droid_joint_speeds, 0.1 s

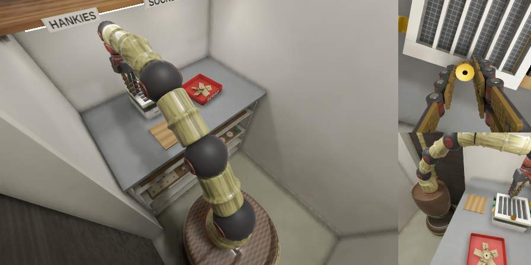R joints 3 40 9 48 0 82 -116, 792 -45 951, 0 -1 -100, -92 -38 0, 25. Torso joints 29. Base. Camera 36 143 1512, 45 -39 -80, -65 -76 0

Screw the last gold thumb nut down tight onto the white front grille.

[0.00, -0.01, 0.02, 0.03, 0.00, -0.04, 0.00, 0.88, 0.000, 0.000, 0.000, 0.00]
